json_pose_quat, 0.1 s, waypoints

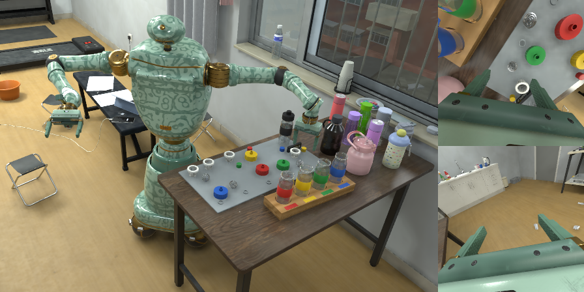R 557 -311 975, 92 25 -30, 26 -97 -1, 110. L 218 681 892, 1 0 -100, -36 -93 -1, 84. Base. Camera 1811 528 1840, -83 -13 -54, -19 98 6
{"right": {"position": [0.557, -0.311, 0.975], "rotation": [0.081, -0.798, -0.103, -0.588], "gripper": 0.110}, "left": {"position": [0.218, 0.681, 0.892], "rotation": [0.002, -0.983, 0.182, -0.004], "gripper": 0.084}, "base": [0.000, 0.000, 0.000]}

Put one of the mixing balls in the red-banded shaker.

{"right": {"position": [0.559, -0.310, 0.976], "rotation": [0.083, -0.798, -0.106, -0.587]}, "left": {"position": [0.208, 0.681, 0.842], "rotation": [0.001, -0.976, 0.216, -0.003]}, "base": [0.000, 0.000, -0.001]}
